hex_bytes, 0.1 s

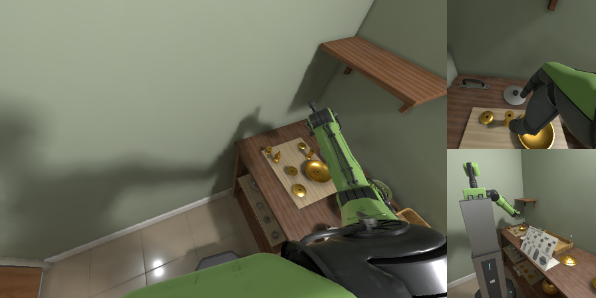R 429 595 515, -2 93 36, 100 0 7, 29, tips 15 16 124, 15 77 125, 6 43 74, -10 40 66. Base. Head -14 54. Camera 836, 0 81 59, 100 0 0

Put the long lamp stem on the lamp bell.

7CD80488E800800800B20800800800800800800800800800800800800800800800800800
